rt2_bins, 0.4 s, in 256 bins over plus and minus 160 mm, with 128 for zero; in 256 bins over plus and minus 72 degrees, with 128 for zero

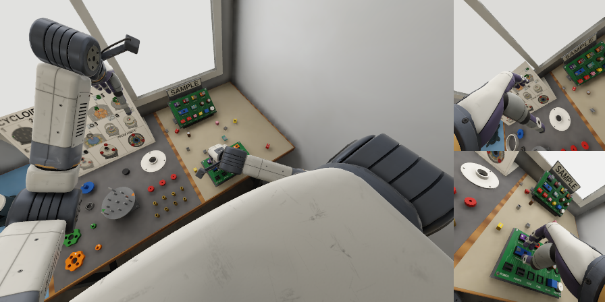R 401 -170 51, 0 0 -100, 100 -8 0, 15, tips 15 31 125, 24 61 126, 7 63 126, -10 41 66, -22 39 60. L 610 19 335, 0 0 -100, -100 0 0, 96, tips 15 12 123, 21 -106 124, 4 -106 125, -13 -107 122, -28 -104 102. Base. Camera 107 -36 689, 44 -27 -86, -53 -85 0

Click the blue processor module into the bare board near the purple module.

0 128 128 128 128 128 128 255 128 133 128 128 122 128 128 122 128 128 128 128 128 128 128 128 128 128 128 128 128 0 128 128 128 128 128 128 128 128 128 128 128 128 128 128 128 128 128 128
